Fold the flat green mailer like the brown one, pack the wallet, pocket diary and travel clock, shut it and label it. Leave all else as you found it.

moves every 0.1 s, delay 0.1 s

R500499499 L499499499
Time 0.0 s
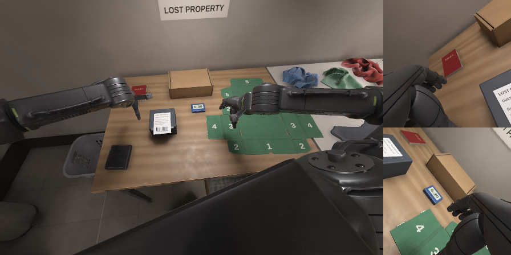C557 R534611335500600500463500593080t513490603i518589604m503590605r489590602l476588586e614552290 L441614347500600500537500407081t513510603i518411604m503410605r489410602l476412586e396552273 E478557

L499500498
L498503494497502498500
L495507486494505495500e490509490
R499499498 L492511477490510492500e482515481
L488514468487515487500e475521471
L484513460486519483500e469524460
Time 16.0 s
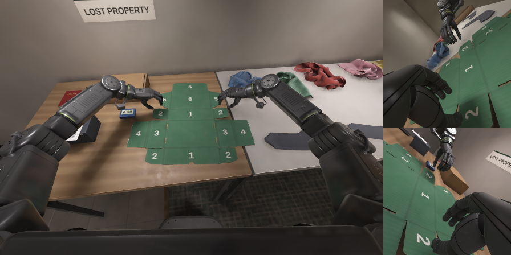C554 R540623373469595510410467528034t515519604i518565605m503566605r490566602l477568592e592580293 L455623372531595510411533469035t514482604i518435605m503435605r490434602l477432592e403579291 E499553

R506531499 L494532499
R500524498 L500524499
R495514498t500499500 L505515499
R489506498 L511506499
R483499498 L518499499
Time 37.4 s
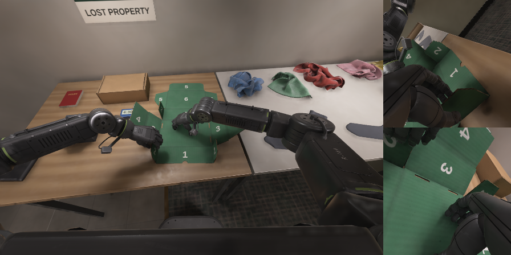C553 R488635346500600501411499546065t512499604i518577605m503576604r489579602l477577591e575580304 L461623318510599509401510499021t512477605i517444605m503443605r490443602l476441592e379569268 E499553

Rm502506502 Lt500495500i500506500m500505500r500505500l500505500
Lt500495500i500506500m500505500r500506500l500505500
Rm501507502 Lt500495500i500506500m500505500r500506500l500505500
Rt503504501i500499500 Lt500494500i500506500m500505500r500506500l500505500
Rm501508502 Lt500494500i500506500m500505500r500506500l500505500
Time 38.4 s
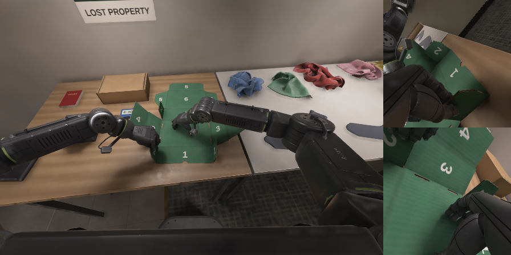C553 R488635346500600501411499546065t512500604i518578605m504576605r489579602l477578591e575580304 L461623318510599509401510499000t513468605i518457606m503456605r489457602l476458592e379569268 E499553

L500500501r501504498
Rm501510502 L502498506i500513494
Rt503505501m501510502 L503496511t504472486i502513494
L503495517i500513494m501504498
Rm500510502 L501496521
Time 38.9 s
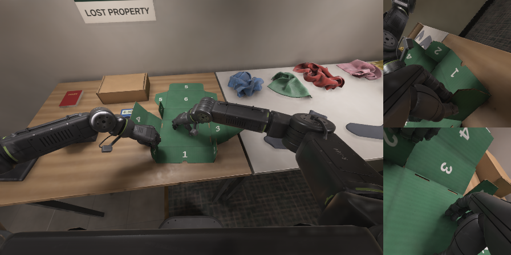C553 R488635346499600501411499546065t512500604i518578605m504577605r489579602l477578591e575580304 L461622319510599509401510499000t514467605i520458606m503456604r490457603l476459592e379569270 E499553

Rt504505501m500511502 L500498524
L500500528
L500505530500500503500
L500509532500499506500
Rm501511501 L501515531500499508500t499472486i502513494
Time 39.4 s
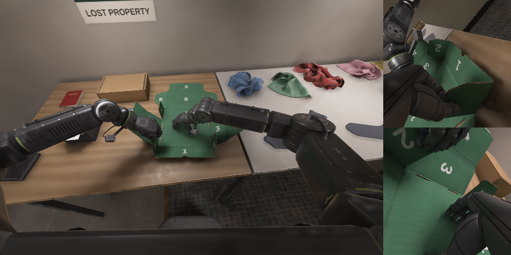C553 R488635346499600502411499546064t512501604i518578605m503578605r489579602l477578591e576580304 L462621327510599508401510500000t515467605i514458605m503456604r490457602l477459592e383571275 E499553

Rt505504501 L501519529501499509500
L501522524501499508500
L500524520501499507500
Rt505503501 L499523514500499505500t498472486i499512494
L498520510t498479490i499509496m500503498
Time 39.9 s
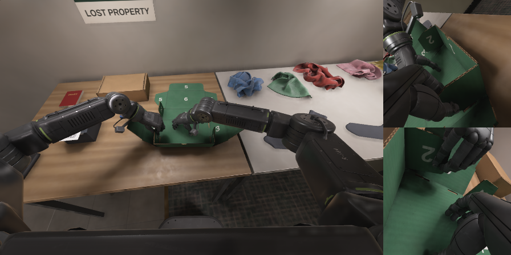C553 R488635346499600502411499546064t513501605i518578605m504578605r489579602l477578591e575580304 L462626338499600509400499498000t515467605i518457606m503456604r490460601l476459592e389573283 E499553

Rm500512501 L498515506t500493497i500503499m500501499
Lt502501500i502500500m500500499r500499500l500499500
Lt502503501i501501500m500500499r500498500l500498500
Lt501502500i501500500m500499500r500497500l500497500
Rm500513500 Lt501502500i500499500m500497501r500497500l500497500
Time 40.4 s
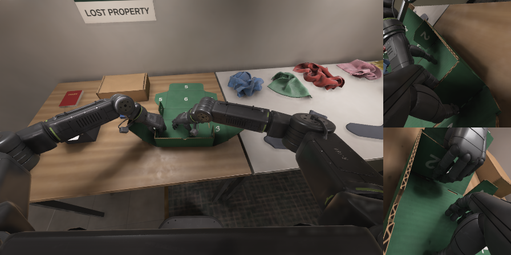C553 R488634346499600501411499546064t513501605i518578605m504577605r489579602l477578591e575580304 L462631340497600508400497498001t514469605i517455606m503455604r490460601l477459592e391574284 E499553

Lt500505500i500494500m500494501r500493501l500494500
Lt499510500i500485501m500489501r500489501l500485500
Lt498517499i500482500m500485500r500486501l499483500
Rm499513500 Lt498517499i500486499m500489500l500487500
Rt504503500m499514500 Lt498515499i500493498m500495500r499491500l501492500
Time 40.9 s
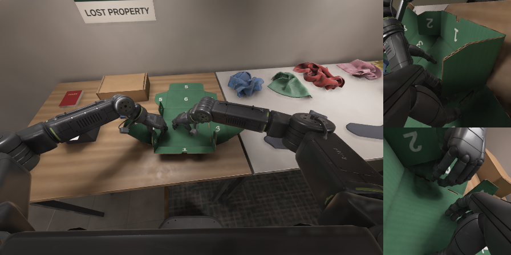C553 R488635346500600501411499546064t513501605i518578605m504577605r489579602l477578591e575580304 L462631340497600509400497498019t514476604i518445607m503444605r490447602l476444592e391575284 E499553

Lt498510499
L499498501
L500486503t499503500r500498500e498491502
Rm500510501 L499472507501500499500t500500501e498486504
L498462520504501496500t501494501
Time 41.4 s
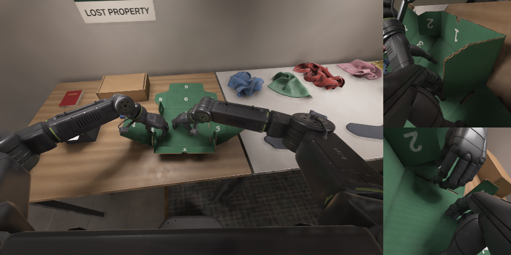C553 R488635346500600501411499546067t512500604i518578605m503581605r489579602l477578591e575580304 L462630340496600509400497498040t512491603i518438605m503438605r489438602l477436592e391574284 E499553

Rm500507501 L496459535507501493500t501493501
Rm500506501 L496464550508501491500t501494500
Rm500505502 L495471560507501491500t500497500
Rt505504501 L496478561506501493500
Rm500504502 L497484556505501494500
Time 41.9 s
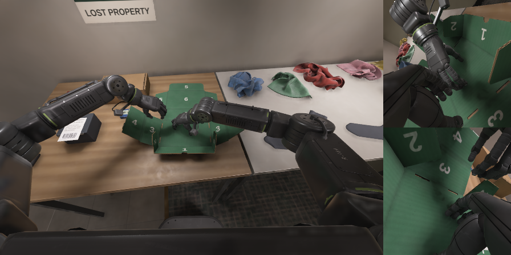C553 R488635346500600501411499546067t512500604i518578605m503582605r489579602l477578591e575580304 L461616354505599516400505499033t513484604i518438605m503438605r489438602l477436592e394570289 E499553

Rm499503502 L498490539
Rm499503502
Rm499502502
Rm499502502 L500500503501500500500
Rt504505501m499501502
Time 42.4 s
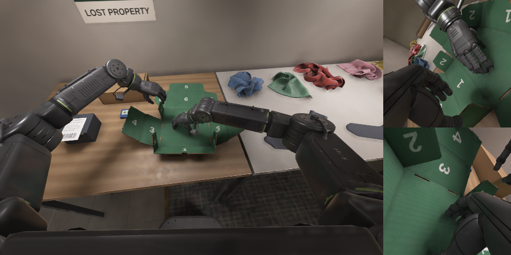C553 R488635345499600502411499546068t513499604i518578605m503582605r489579602l477578591e575580303 L460611368510597520401510501033t512484604i518438605m503438605r489438602l477436592e403570295 E499553

Rt505506501m500500502
hold
Rm500499502
Rt505507502 L500501502
Rm500498502 L499502503
Rt504505501m500501501
Rt501511500i500496500m500498500 L500501502
